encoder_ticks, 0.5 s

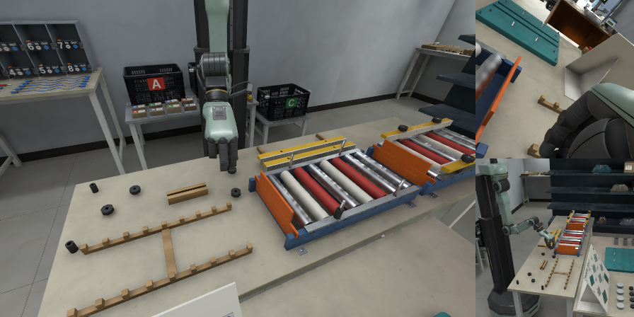R joints -3 -3 124 3 -81 -5, 536 53 122, 4 0 -100, 99 14 4, 5, tips 19 44 148, 31 67 150, 8 70 149, -13 52 67. Torso joints 720. Base. Camera 1017 83 487, -81 0 -59, -1 100 2
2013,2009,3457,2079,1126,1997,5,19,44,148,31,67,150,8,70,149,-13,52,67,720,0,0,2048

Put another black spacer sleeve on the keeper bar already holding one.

1761,2100,3390,1925,1089,2212,0,21,56,145,30,61,148,7,65,147,-13,52,67,720,0,0,2048
